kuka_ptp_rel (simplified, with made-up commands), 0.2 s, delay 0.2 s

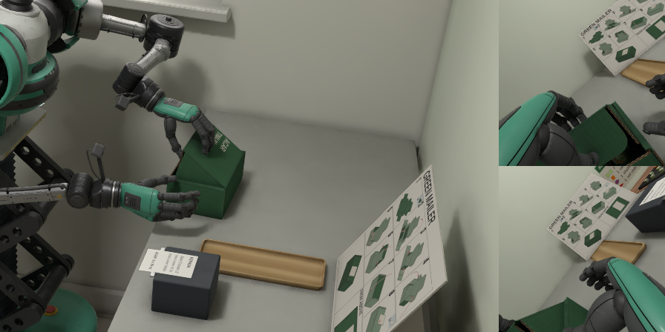R joints -15 10 -1 126 20 -13 78, 499 -165 90, 69 73 -2, 73 -69 -1, 74, tips 14 2 124, 21 91 125, 4 91 125, -12 91 122, -27 92 108. L joints 88 25 -91 121 17 -89 90, 496 -46 127, 41 -6 -91, -90 10 -41, 47, tips 15 -14 125, 21 -75 125, 4 -76 125, -13 -73 122, -28 -73 109. Torso joints 221. Base. Camera 793 -1751 975, -9 89 -45, 98 15 11

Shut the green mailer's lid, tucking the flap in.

R: PTP_REL {A1 -0.05, A2 -0.01, A3 0.00, A4 0.05, A5 -0.01, A6 0.02, A7 -0.01}
R: GRIP(74.1)
L: PTP_REL {A1 -1.03, A2 0.11, A3 -1.51, A4 1.09, A5 -2.86, A6 -1.11, A7 1.36}
L: GRIP(48.8)
L: SET_thumb({thumb_x 0.1, thumb_y 4.3, thumb_z 0.1})
L: SET_index({index_x 0.4, index_y -4.2, index_z 0.3})
L: SET_middle({middle_x 0.0, middle_y -1.5, middle_z 0.1})
L: SET_ring({ring_x 0.0, ring_y -2.4, ring_z 0.1})
L: SET_little({little_x 0.0, little_y -1.1, little_z 0.0})
